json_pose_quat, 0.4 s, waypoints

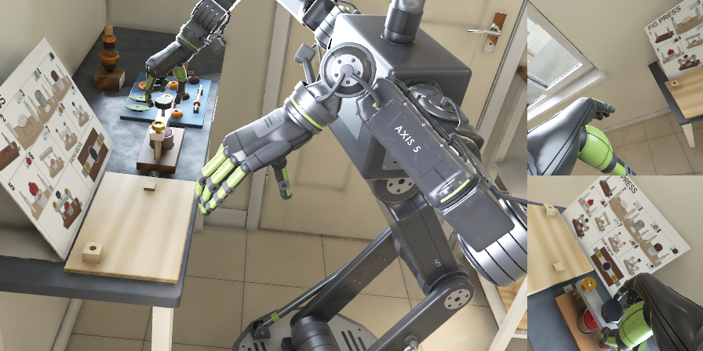R 433 -260 142, -1 -2 -100, 98 19 -1, 32, tips 15 14 124, 15 79 125, 7 43 75, -10 40 66, -21 39 60. L 406 358 325, 0 -1 -100, -100 0 0, 96, tips 15 12 123, 21 -106 124, 4 -106 125, -13 -107 122, -28 -104 102. Base. Camera 613 987 806, -28 -78 -56, -96 26 13
{"right": {"position": [0.433, -0.260, 0.142], "rotation": [0.002, 0.635, 0.772, -0.009], "gripper": 0.032, "thumb": [0.015, 0.014, 0.124], "index": [0.015, 0.079, 0.125], "middle": [0.007, 0.043, 0.075], "ring": [-0.010, 0.040, 0.066], "little": [-0.021, 0.039, 0.060]}, "left": {"position": [0.406, 0.358, 0.325], "rotation": [0.001, 0.707, -0.707, 0.003], "gripper": 0.096, "thumb": [0.015, 0.012, 0.123], "index": [0.021, -0.106, 0.124], "middle": [0.004, -0.106, 0.125], "ring": [-0.013, -0.107, 0.122], "little": [-0.028, -0.104, 0.102]}, "base": [0.000, 0.000, 0.000]}

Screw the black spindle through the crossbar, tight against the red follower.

{"right": {"position": [0.436, -0.260, 0.142], "rotation": [0.000, 0.518, 0.856, -0.006], "thumb": [0.014, 0.015, 0.124], "middle": [0.007, 0.043, 0.074], "ring": [-0.010, 0.040, 0.065]}, "left": {"position": [0.407, 0.358, 0.325]}}
